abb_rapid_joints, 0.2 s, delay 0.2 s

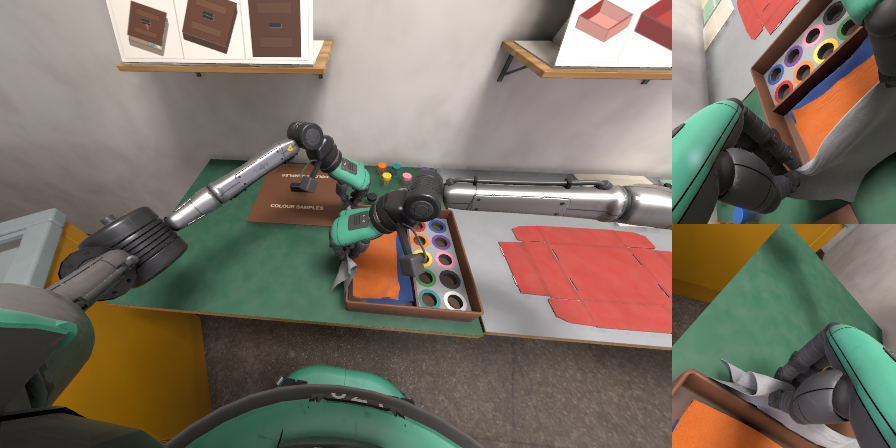R joints 92 40 -105 116 86 -39 -20, 373 26 134, 10 1 -99, -4 100 1, 0, tips 15 41 125, 21 53 126, 4 51 126, -13 47 122, -28 49 109. L joints 57 27 -53 85 -106 70 131, 538 31 130, 16 2 -99, -6 100 2, 0, tips 14 -36 123, 22 -48 125, 4 -46 126, -13 -47 122, -28 -49 109. Torso joints 272. Base. Head 8 46. Camera 120 11 560, 62 10 -78, 14 -99 -1
T_ROB_R: MoveAbsJ [92.2,39.6,-104.5,116.5,86.3,-38.9,-19.7], vmax, fine, tool0;
T_ROB_R: g_MoveTo 0.0;
T_ROB_R: Set_thumb [15.1,40.8,125.1];
T_ROB_R: Set_index [20.7,52.8,126.2];
T_ROB_R: Set_middle [4.1,50.6,125.7];
T_ROB_R: Set_ring [-12.7,47.1,122.0];
T_ROB_R: Set_little [-27.9,49.2,109.2];
T_ROB_L: MoveAbsJ [57.2,27.4,-53.0,84.8,-105.6,69.8,131.3], vmax, fine, tool0;
T_ROB_L: g_MoveTo 0.0;
T_ROB_L: Set_thumb [14.3,-35.9,123.4];
T_ROB_L: Set_index [21.9,-48.3,124.9];
T_ROB_L: Set_middle [4.1,-46.3,125.6];
T_ROB_L: Set_ring [-12.5,-46.8,121.8];
T_ROB_L: Set_little [-27.5,-49.3,109.3];
Set_torso [272.5];
Set_base [0.0,0.0,0.0];
Set_head [8.0,46.0];

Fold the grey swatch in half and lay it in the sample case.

T_ROB_R: MoveAbsJ [90.3,45.4,-105.2,117.5,88.2,-38.3,-26.4], vmax, fine, tool0;
T_ROB_R: Set_thumb [17.5,63.2,116.0];
T_ROB_R: Set_index [19.6,38.0,120.2];
T_ROB_R: Set_middle [4.9,44.7,122.8];
T_ROB_R: Set_ring [-12.7,47.0,122.0];
T_ROB_L: MoveAbsJ [57.7,22.1,-55.4,80.6,-108.6,67.4,132.5], vmax, fine, tool0;
T_ROB_L: Set_thumb [17.2,-52.3,117.7];
T_ROB_L: Set_index [19.7,-37.0,119.7];
T_ROB_L: Set_middle [4.7,-41.0,122.7];
T_ROB_L: Set_ring [-12.5,-47.0,121.7];
T_ROB_L: Set_little [-27.5,-49.5,109.3];
Set_base [0.2,0.0,0.0];
Set_head [8.1,46.0];
